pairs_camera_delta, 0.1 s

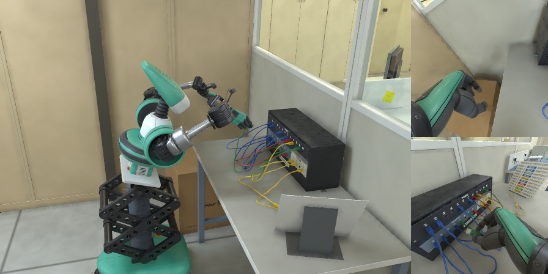R 235 -61 2083, 55 55 63, 57 30 -76, 0, tips 17 36 124, 17 59 125, 7 45 63, -10 43 56, -22 41 51. L 60 -163 2351, 18 94 28, -58 33 -75, 14, tips 15 -27 124, 15 -68 126, 6 -43 74, -10 -40 66, -21 -39 59. Base. Camera 1776, 0 -91 -41

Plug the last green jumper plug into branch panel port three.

R: position x=+14 y=-4 z=+3 rotation rx=-0.1 ry=+6.4 rz=+2.9 grip=-1 thumb thumb_x=+3 thumb_y=+23 thumb_z=-9 index index_x=+3 index_y=-23 index_z=-10 middle middle_x=+0 middle_y=+0 middle_z=+0 ring ring_x=+0 ring_y=+0 ring_z=+0 little little_x=+1 little_y=+0 little_z=+0 | L: position x=+0 y=+0 z=-1 rotation rx=+0.0 ry=+0.1 rz=+0.0 grip=+1 thumb thumb_x=+0 thumb_y=+0 thumb_z=+0 index index_x=+0 index_y=+0 index_z=+0 middle middle_x=+0 middle_y=+0 middle_z=+0 ring ring_x=+0 ring_y=+0 ring_z=+0 little little_x=+0 little_y=+0 little_z=+0 | base forward=+0 left=+0 turn_left=+0.0
